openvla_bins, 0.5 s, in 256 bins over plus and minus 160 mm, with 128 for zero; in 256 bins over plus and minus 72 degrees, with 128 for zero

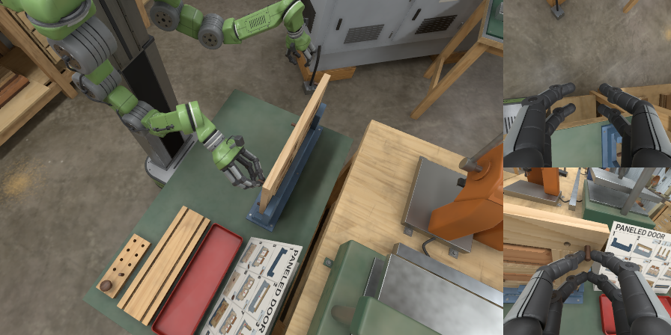R 11 40 748, 69 69 21, -46 65 -60, 4, tips 19 -9 147, 18 11 147, -18 5 146, -18 -6 146. L 216 -460 1105, 33 31 89, 83 36 -43, 35, tips 19 25 146, 18 -26 147, -18 -26 147, -18 25 147. Base. Camera 972, 1 -42 -91

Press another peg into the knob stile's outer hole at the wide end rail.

130 128 127 128 128 128 0 128 118 132 128 144 135 128 140 134 128 117 134 128 128 128 128 128 128 70 128 128 128 128 128 128 128 128 128 128 128 128 128 128 128
